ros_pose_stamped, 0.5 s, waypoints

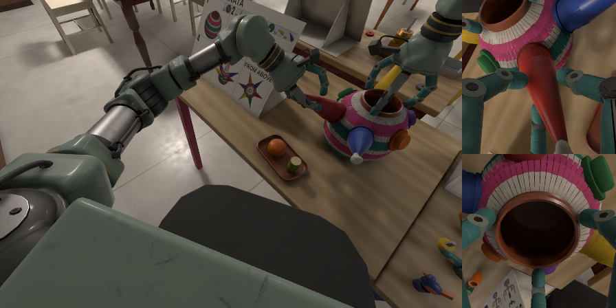R 593 -206 179, -1 0 -100, 91 -41 0, 97, tips 0 -59 147, 49 28 147, -48 27 147. L 558 -47 158, 8 -82 -57, -99 -14 7, 40, tips 0 30 146, 19 -11 143, -27 -16 146. Base. Head 20 56. Camera 94 23 511, 52 19 -83, 34 -94 0
right_pose: {position: {x: 0.5929, y: -0.2059, z: 0.1790}, orientation: {x: -0.840, y: -0.543, z: 0.003, w: 0.001}}
right_gripper: {position: 0.0974}
right_thumb: {thumb_x: 0.0000, thumb_y: -0.0592, thumb_z: 0.1466}
right_index: {index_x: 0.0486, index_y: 0.0275, index_z: 0.1469}
right_middle: {middle_x: -0.0482, middle_y: 0.0267, middle_z: 0.1468}
left_pose: {position: {x: 0.5576, y: -0.0474, z: 0.1581}, orientation: {x: 0.680, y: -0.569, z: 0.329, w: 0.326}}
left_gripper: {position: 0.0398}
left_thumb: {thumb_x: 0.0000, thumb_y: 0.0302, thumb_z: 0.1463}
left_index: {index_x: 0.0189, index_y: -0.0110, index_z: 0.1431}
left_middle: {middle_x: -0.0271, middle_y: -0.0161, middle_z: 0.1458}
base: {forward: 0.0000, left: 0.0000, turn_left: 0.000}
head: {pan: 0.350, tilt: 0.975}

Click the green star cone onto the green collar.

right_pose: {position: {x: 0.5921, y: -0.2043, z: 0.2502}, orientation: {x: -0.840, y: -0.543, z: 0.003, w: 0.001}}
right_gripper: {position: 0.1102}
right_thumb: {thumb_x: 0.0000, thumb_y: -0.0637, thumb_z: 0.1465}
right_index: {index_x: 0.0547, index_y: 0.0308, index_z: 0.1468}
right_middle: {middle_x: -0.0545, middle_y: 0.0308, middle_z: 0.1467}
left_pose: {position: {x: 0.5346, y: 0.0481, z: 0.2044}, orientation: {x: 0.679, y: -0.569, z: 0.330, w: 0.326}}
left_gripper: {position: 0.0840}
left_thumb: {thumb_x: 0.0000, thumb_y: 0.0497, thumb_z: 0.1464}
left_index: {index_x: 0.0427, index_y: -0.0245, index_z: 0.1465}
left_middle: {middle_x: -0.0440, middle_y: -0.0255, middle_z: 0.1466}
base: {forward: 0.0000, left: 0.0001, turn_left: 0.000}
